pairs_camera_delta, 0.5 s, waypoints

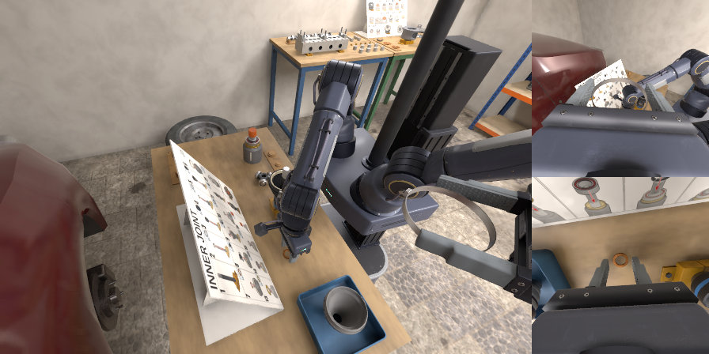R 65 209 688, -4 70 71, -36 -67 65, 42. L 199 38 278, -79 -32 52, 60 -55 58, 92. Base. Camera 656, 4 -70 -71

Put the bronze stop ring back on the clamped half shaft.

R: position x=+0 y=+7 z=+7 rotation rx=-0.1 ry=-0.1 rz=+0.0 grip=-22 | L: position x=+0 y=+0 z=+0 grip=-12 | base forward=+0 left=+0 turn_left=+0.0
